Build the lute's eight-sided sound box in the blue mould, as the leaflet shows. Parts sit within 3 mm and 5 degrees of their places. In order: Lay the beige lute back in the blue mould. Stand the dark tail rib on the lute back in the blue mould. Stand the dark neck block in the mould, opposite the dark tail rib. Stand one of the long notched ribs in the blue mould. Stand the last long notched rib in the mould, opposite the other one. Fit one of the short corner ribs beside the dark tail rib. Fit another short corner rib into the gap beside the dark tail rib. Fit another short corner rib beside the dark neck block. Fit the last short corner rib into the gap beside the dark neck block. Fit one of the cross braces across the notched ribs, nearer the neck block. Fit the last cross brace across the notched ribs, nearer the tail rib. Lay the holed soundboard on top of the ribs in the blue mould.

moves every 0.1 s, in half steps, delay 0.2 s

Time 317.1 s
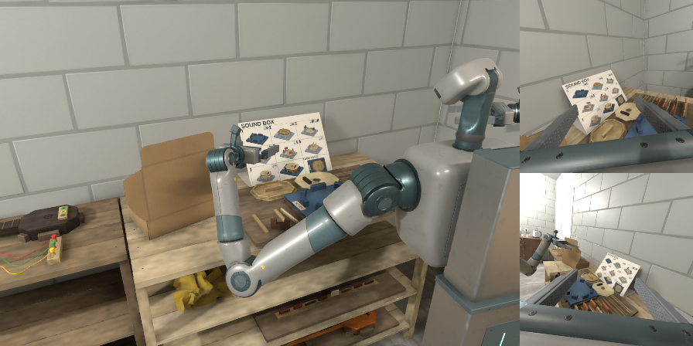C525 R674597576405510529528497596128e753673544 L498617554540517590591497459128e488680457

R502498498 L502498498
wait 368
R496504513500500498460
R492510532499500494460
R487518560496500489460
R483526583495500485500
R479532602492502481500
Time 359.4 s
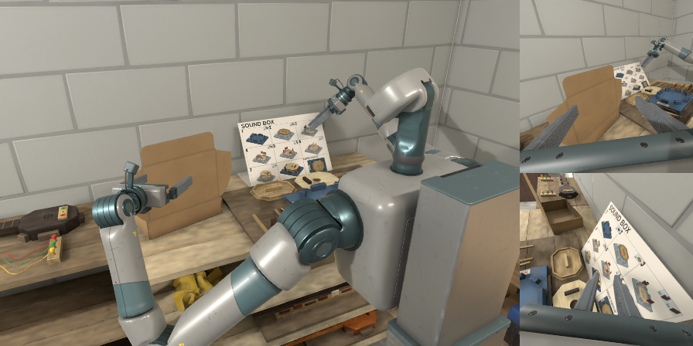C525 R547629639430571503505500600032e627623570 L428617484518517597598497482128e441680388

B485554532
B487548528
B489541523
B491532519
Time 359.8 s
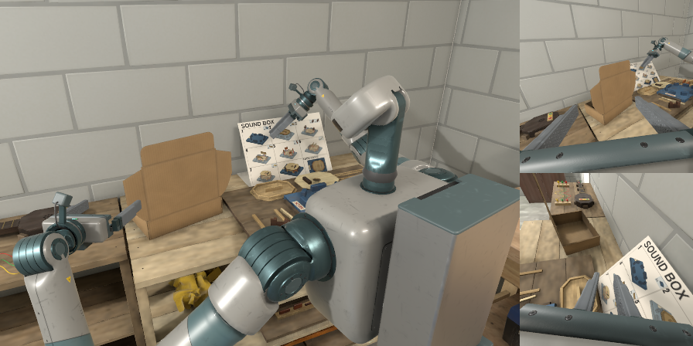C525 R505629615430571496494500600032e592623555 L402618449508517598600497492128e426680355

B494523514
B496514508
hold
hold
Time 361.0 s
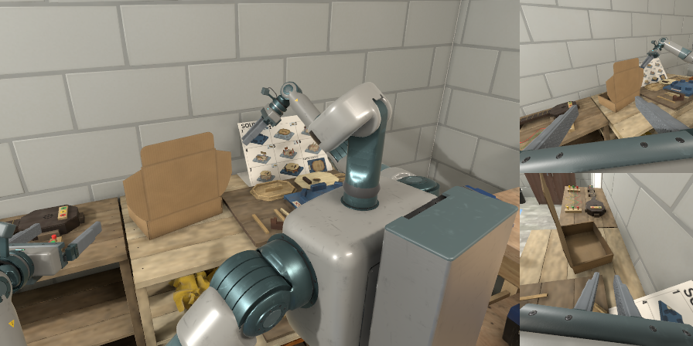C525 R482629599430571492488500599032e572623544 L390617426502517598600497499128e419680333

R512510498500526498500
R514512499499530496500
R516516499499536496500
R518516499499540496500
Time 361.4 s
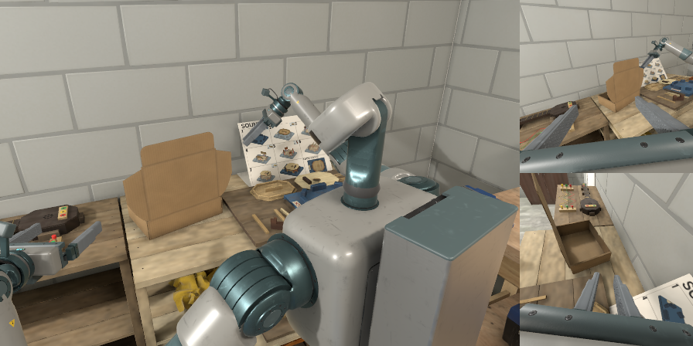C525 R483630599430572498496500600032e575626544 L390617426502517598600497499128e419680333

R518518497499544496500
R518518499499546496500
R520520498499546496500
R520518498497544496500e507526495
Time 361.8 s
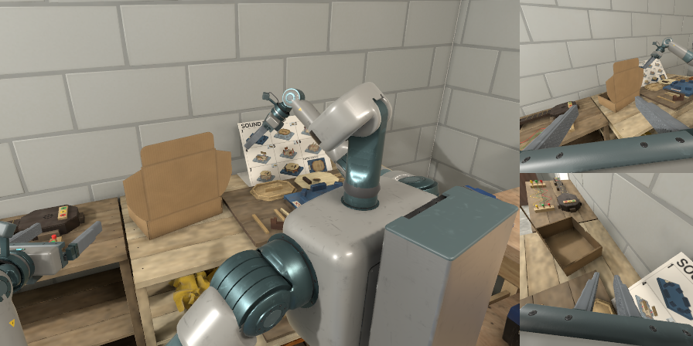C525 R485633599433573514520500598032e581633543 L390617426502517598600497499128e419680333

R520520498497544494500
R518518499497546494500
R518520499497546494500
R520518498497546496500
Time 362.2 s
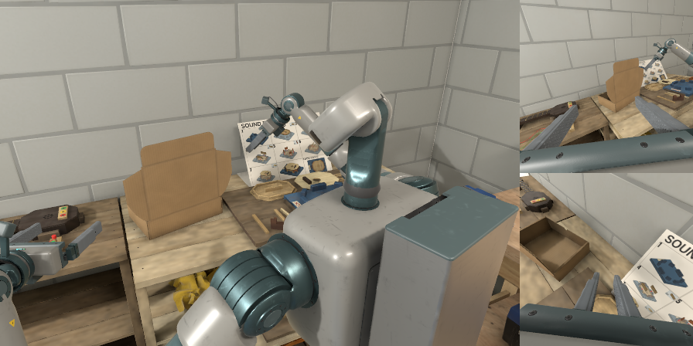C525 R489637599442575530547500589032e584638542 L390617426502517598600497499128e419680333

R520520498497546496500
R520520498495546497500
R520520498495544497500e486494501
R520520496495544497500e497476507
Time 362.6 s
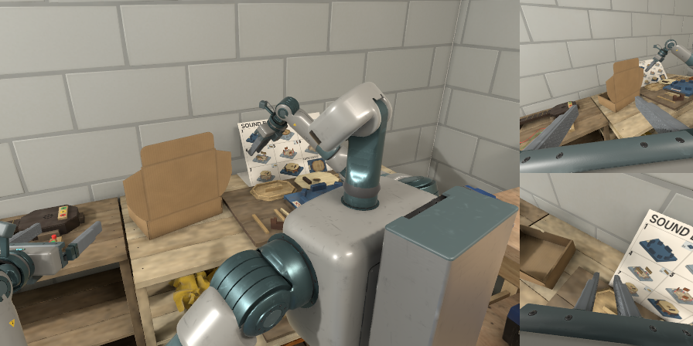C525 R492641599455577544570500572032e583641541 L390617426502517598600497499128e419680333

R520518496495546497500e500462510
R520518498495546497500e498458511
R522518498495546497500e498452511
R522520498494546499500e494452509
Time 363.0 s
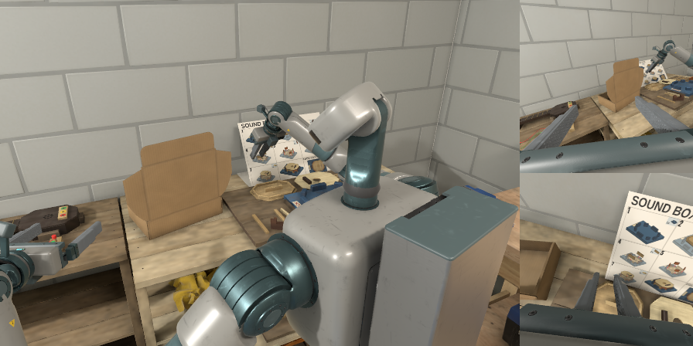C525 R494645598470579553587500550032e583638542 L390617426502517598600497499128e419680334

R522518498494546499500e489452508
R520518498494546499500e483456505
R520518498496544499500e483452505
R520518496494544499500e478450504
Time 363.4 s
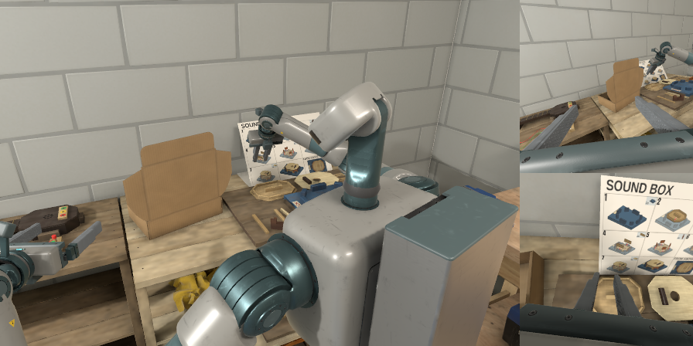C525 R498648598486582556597500523032e582630544 L390617426502517598600497499128e419680333

R520520496494546501500e476452503
R520518496494546501500e474454501
R520520496494546501500e473456499
R522518496494546501500e469458498
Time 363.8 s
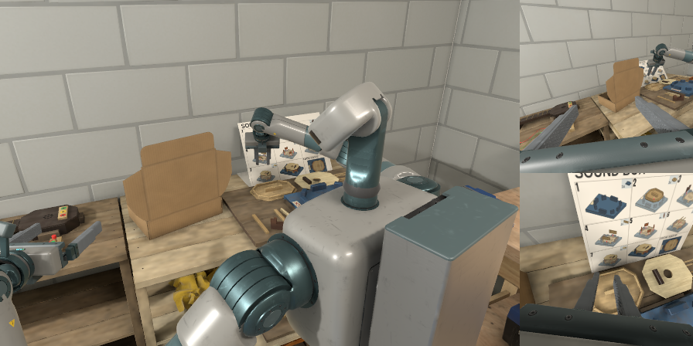C525 R501652598502583555600500496032e579621545 L390617426502517598600497499128e419680333

R520518496494546501500e467464496
R520518496494544503500e463470497
R520520496496544503500e466472494 Le498502500
R518518497496544503500e466466494 Le500498502
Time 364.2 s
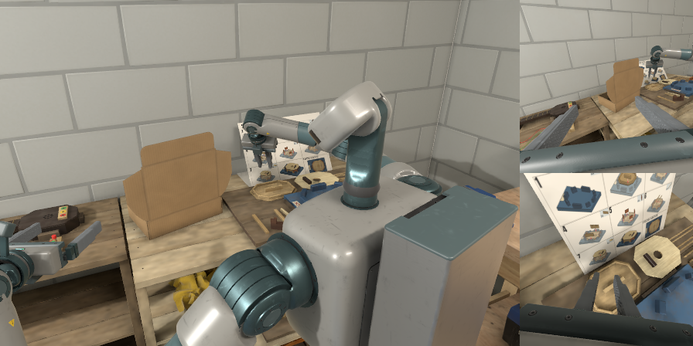C525 R504656597517585549595500468032e574613544 L390617426502517598600497499128e419680334

R520520496496546503500e466468492
R522518498494546503500e464478493 Le498500502
R520518496495546505500e464490493
R522520496497546505500e466492490 Le494502501
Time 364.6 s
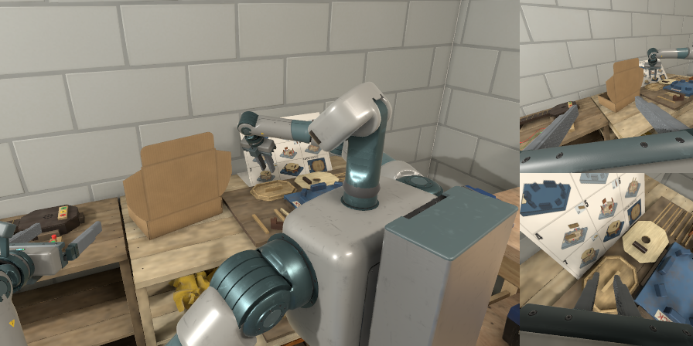C525 R507660597528587541582500443032e569608544 L390617426502517598600497499128e419680334

R518518497497544505500e468492490
R520520496497544505500e466504490 Le494502501
R518518497497542505500
R515522495497538505500
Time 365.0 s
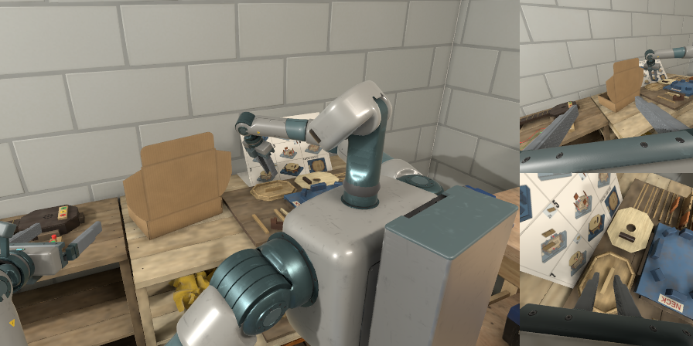C525 R510664597536588530563500422032e564606542 L390617426502517598600497499128e419680333

R514534497498528502500
R510536498500518502500
R506528499
R504514499
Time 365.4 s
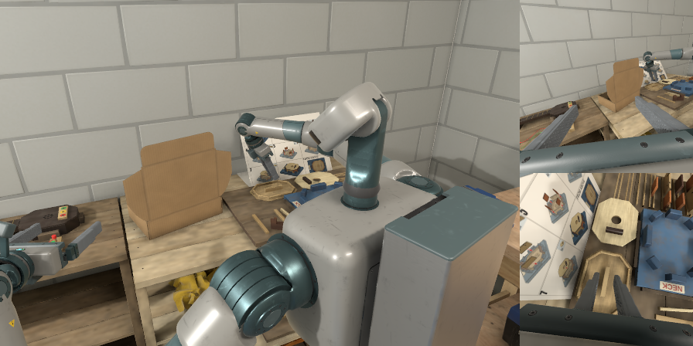C525 R513668596540590519543500410032e560608541 L390617426502517598600497499128e419680333

hold
R504500497500500500500
hold
R502502500
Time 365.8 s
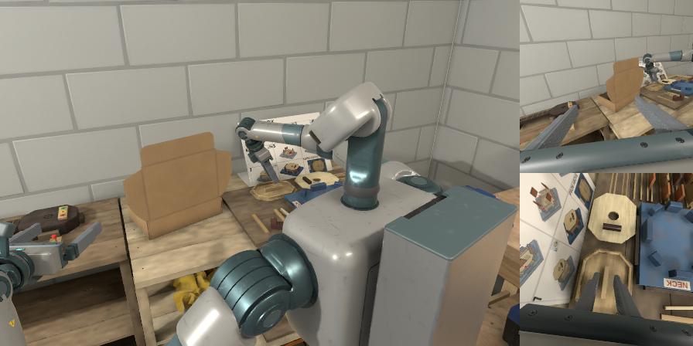C525 R513672596540590518540500408032e560610541 L390617426502517598600497499128e419680333

R502516500
R500532500
R502544498
R502544498
R502530498
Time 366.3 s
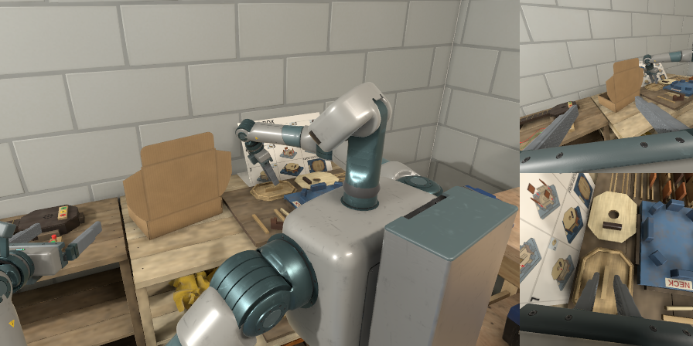C525 R513674596540590518540500408032e559612541 L390617426502517598600497499128e419680333

R502514500
hold
hold
hold
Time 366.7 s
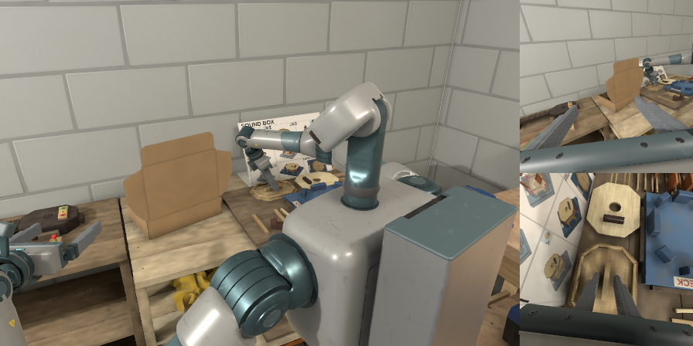C525 R513680596540590518540500408032e559615541 L390617426502517598600497499128e419680333

R504498499498500500468
hold
R502498498
hold
hold
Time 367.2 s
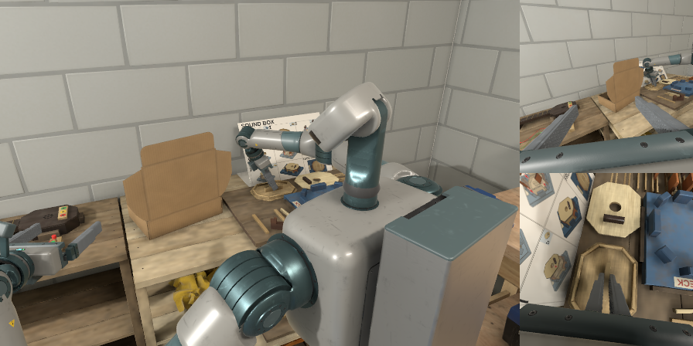C525 R513680596540590517540500408011e559615541 L390617426502517598600497499128e419680333

hold
R504490499
R504474499
R509450496
R519428490e522454506 Le499500504
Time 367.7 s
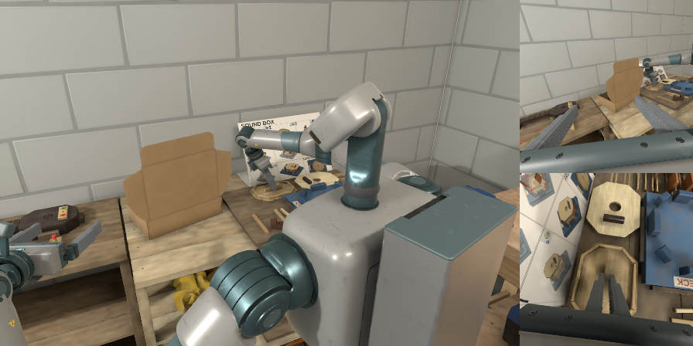C525 R513680596540590517540499408011e559615541 L390617426502517598600497499128e419680333

R543424480e551436513
R573440466e589424516
R599464453500500500500e617422514
R613486444e624440511
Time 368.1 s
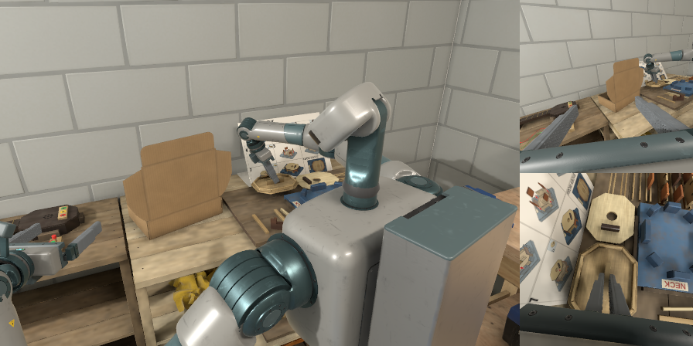C525 R515670595540590517540500408011e563608542 L390617426502517598600497499128e419680334

R617496439e629460504
R619500439
R617500441
R617500441e618488488
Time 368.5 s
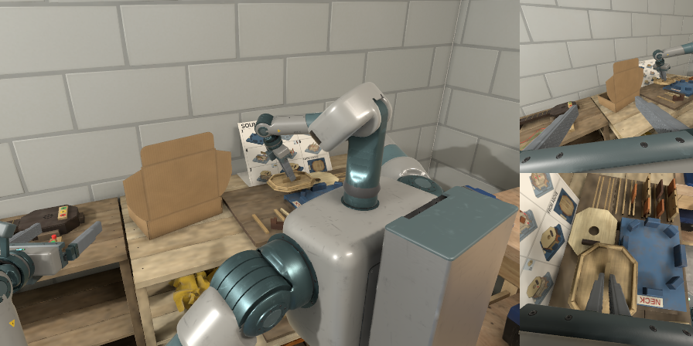C525 R533665586540590519540501409011e586596544 L390617426502517598600497499128e419680334

R613500442e609484483
R608498445e602484479
R593500452
R571504464
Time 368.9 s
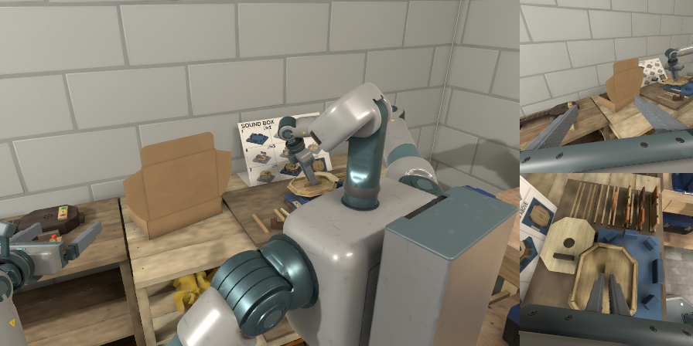C525 R553666576540590518540501409011e608594543 L390617426502517598600497499128e419680334

R546506477
R522502490500502498500
hold
R502498498
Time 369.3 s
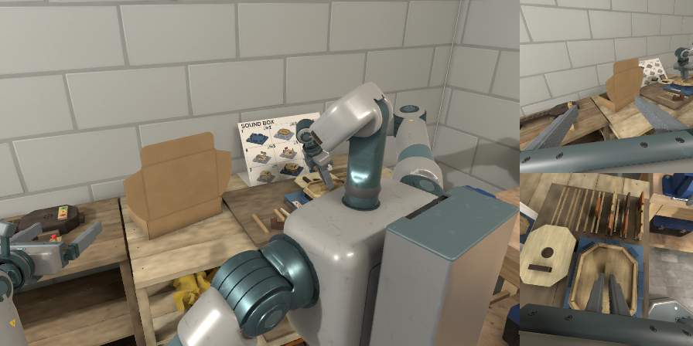C525 R567666569540590518540500408011e622594539 L390617426502517598600497499128e419680334

hold
hold
R502508498
R500520498
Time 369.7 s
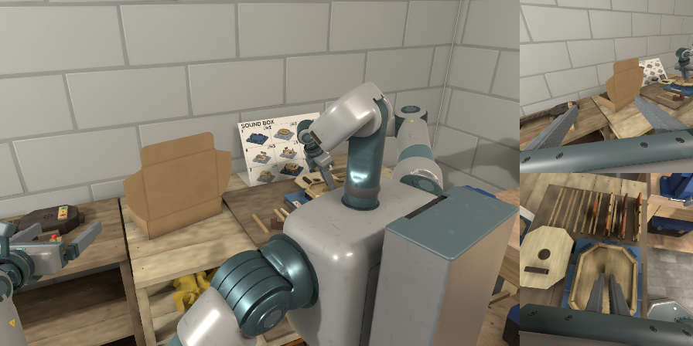C525 R567667569541590517539500408011e622594539 L390617426502517598600497499128e419680334

R500528498
R500532500
R502532498
R504534497500500502500
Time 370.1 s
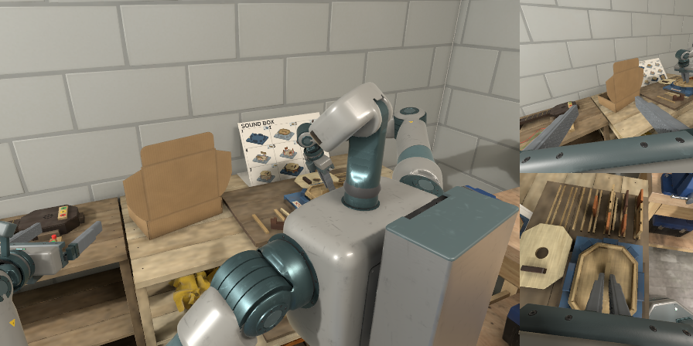C525 R567670569541590517539499408011e622595540 L390617426502517598600497499128e419680334

R502518498
R502508498
hold
hold
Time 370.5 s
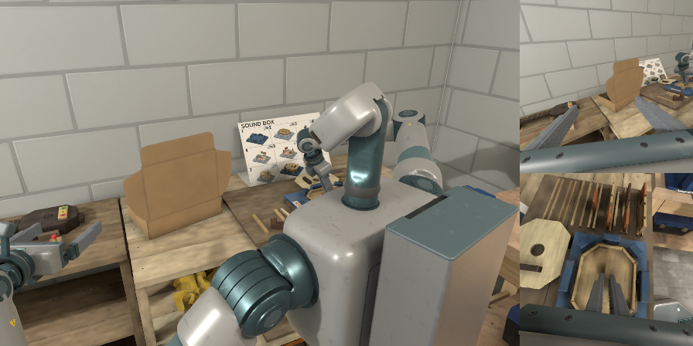C525 R567675569540590518540500408011e622597540 L390617426502517598600497499128e419680334

R502500498498500500517
hold
hold
R502498500
R502496500
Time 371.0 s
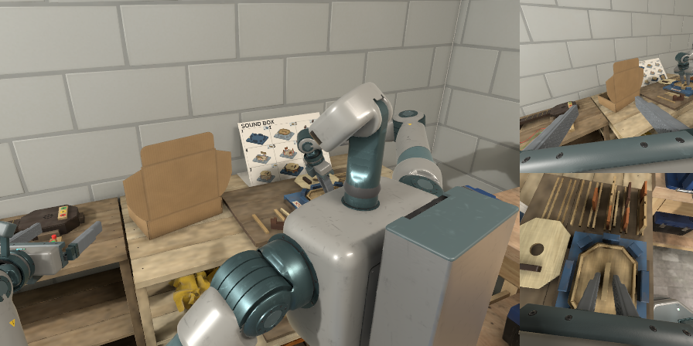C525 R567675569540590517540500408028e622598540 L390617426502517598600497499128e419680334

R502480500
R506464501
R530450507503500495500
R560450513504500491500
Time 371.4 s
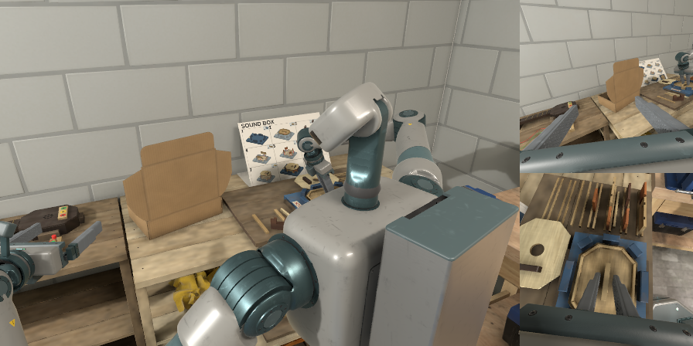C525 R567673569540590517540500408028e622597540 L390617426502517598600497499128e419680334

R594464525506500489500e553494480
R616482531506500487500e568500473
R629494536507500484500
R633498536507500482500
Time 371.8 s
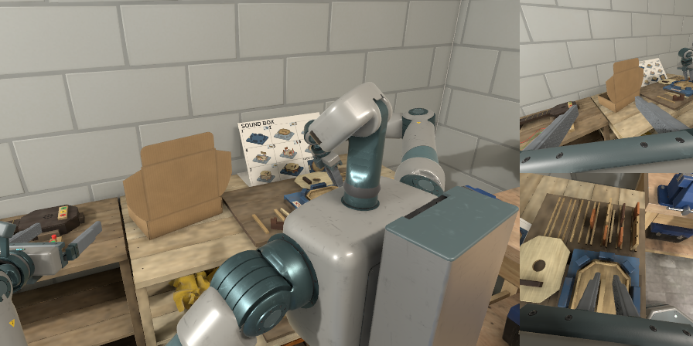C525 R578666572544588519540500408028e628595538 L390617426502517598600497499128e419680334

R633498536509500482500
R633498536509500482500
R633498534509500482500
R631496534507500482500
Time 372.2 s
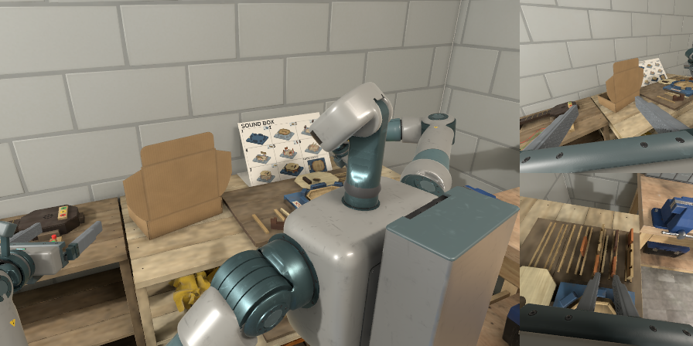C525 R601666579553582523540500408028e642598532 L390617426502517598600497499128e419680334

R624496533507500482500e550518466
R614496531507500484500
R590500525508500486500
R567502518
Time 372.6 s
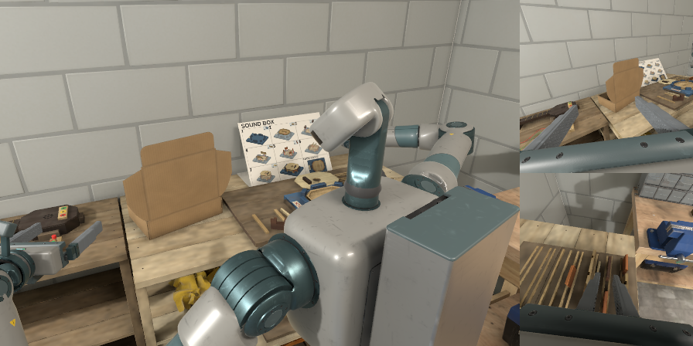C525 R624666585561575526540500408028e654603525 L390617426502517598600497499128e419680334

R538502509503500493500
hold
hold
hold
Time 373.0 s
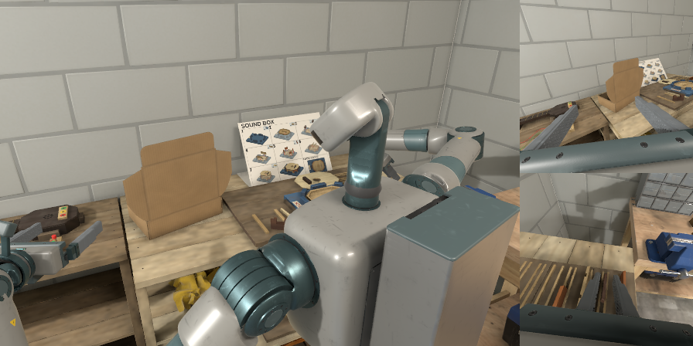C525 R635666588564571527539500408028e660606520 L390617426502517598600497499128e419680334

hold
hold
R500498498
R498498498
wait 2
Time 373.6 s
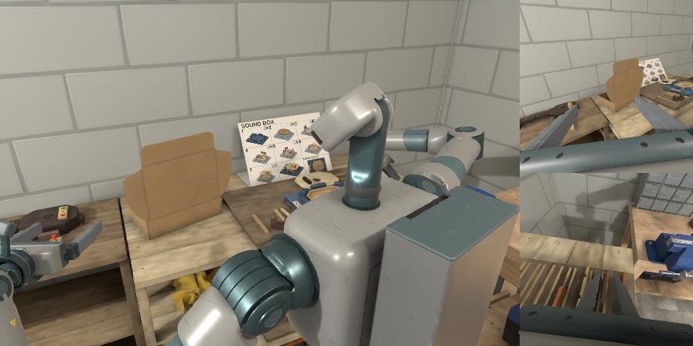C525 R635666588565571528540500408028e660606520 L390617426502517598600497499128e419680334

hold
R500516498
R500536498
R502548498
R502548498
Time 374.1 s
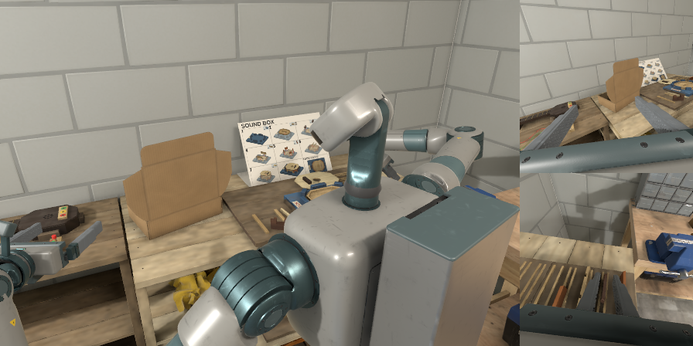C525 R635667588565571528540500408028e659606521 L390617426502517598600497499128e419680334

R502532498
hold
hold
hold
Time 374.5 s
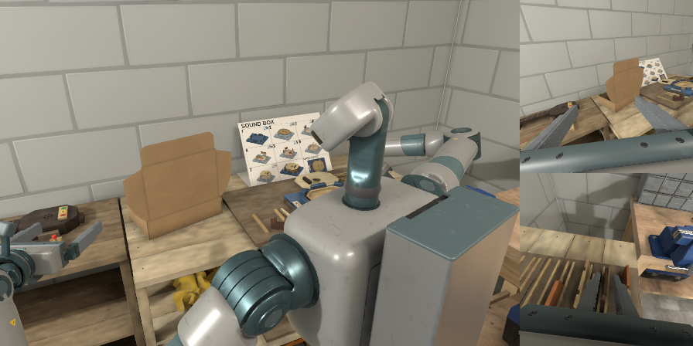C525 R635675588565571528539500408028e658607522 L390617426502517598600497499128e419680334

R500498498500500500472
hold
hold
R502498498
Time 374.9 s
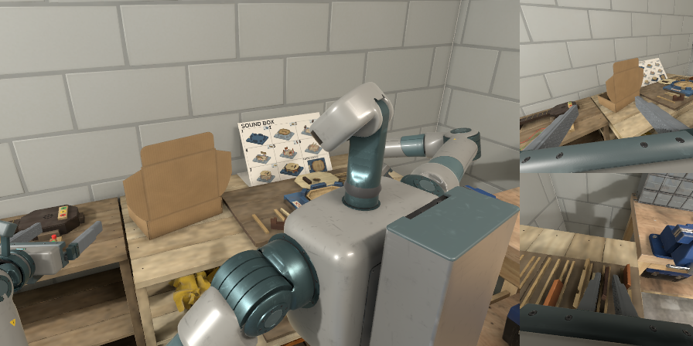C525 R635676588565571528540500408010e658607522 L390617426502517598600497499128e419680334

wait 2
R502494498
R500480498
R500458498500498500500
R493432497500494500500
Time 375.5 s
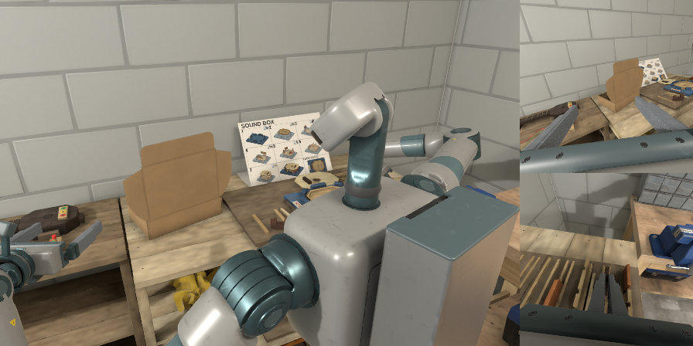C525 R635675588565571528540499408006e658607522 L390617426502517598600497499128e419680334

R485416497500486500500
R472430493502474500500
R462456491502462500500
R455482488500456500500
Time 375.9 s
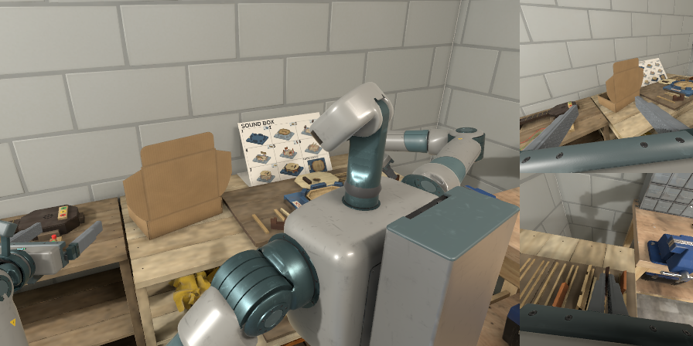C525 R633664588563571531545500410006e660606520 L390617426502517598600497499128e419680334

R449492489500452500500
R449498489500452500500
R449500489500452500500
R451500489500452500500
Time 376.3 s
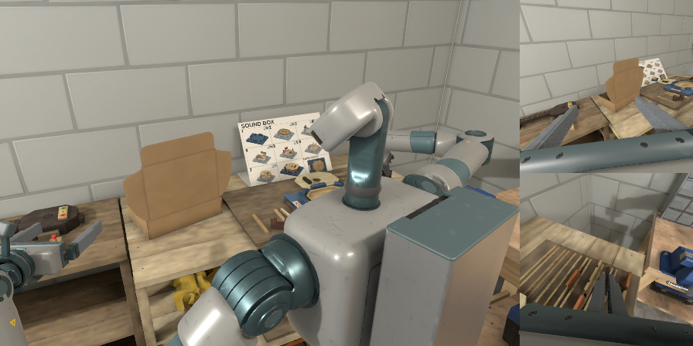C525 R625660586553571547567500426006e664608516 L390617426502517598600497499128e419680334

R449498489500452500500
R449498489500452502500
R449498489500452502500
R451498489500452500500
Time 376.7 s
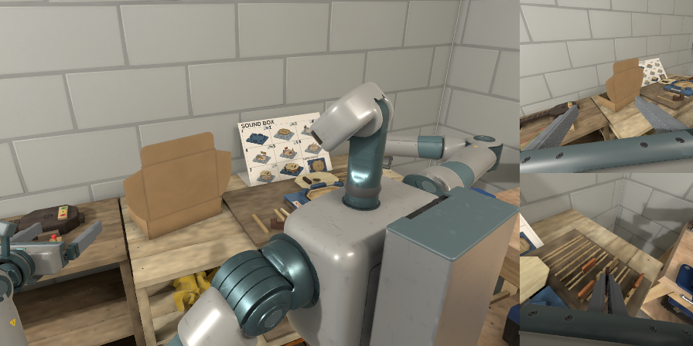C525 R616661585537571560586500448006e669611512 L390617426502517598600497499128e419680334

R449498487500452500500
R449498489500452500500e523522469
R449498489500452502500e522526467
R449498489500452502500e521526470
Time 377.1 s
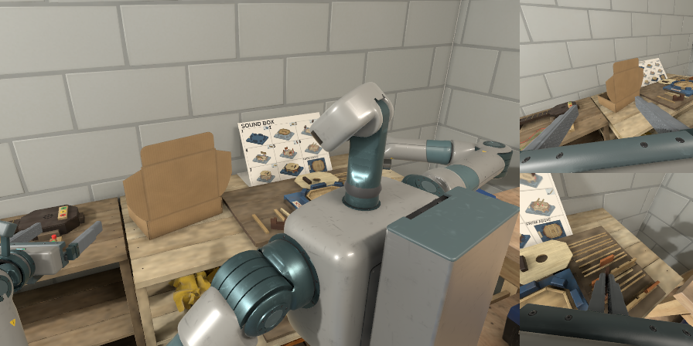C525 R607661583518571568597499475006e673613507 L390617426502517598600497499128e419680334

R449498487500452502500e521522470
R449500487500452500500e517518474
R451500487500452500500e517516474
R451498489500454500500e514516479
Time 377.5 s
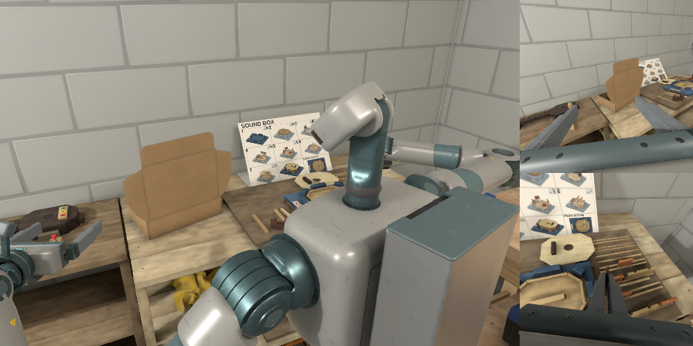C525 R597661581497571571600500504006e677618501 L390617426502517598600497499128e419680334

R457498488500458502500
R464496491500466502500
R474498493500474502500
R485498495
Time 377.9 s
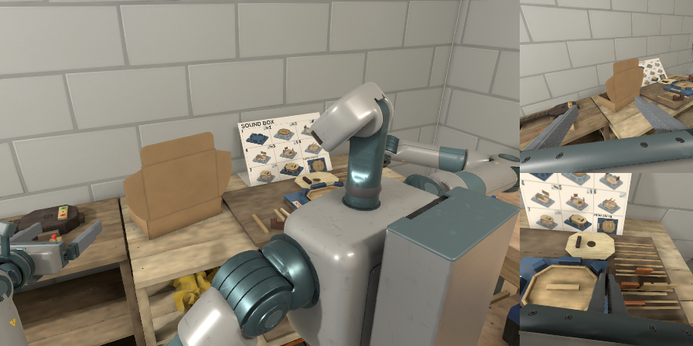C525 R589661579478571567595500531006e680620498 L390617426502517598600497499128e419680334

R493498497500494500500
R499498496
hold
hold
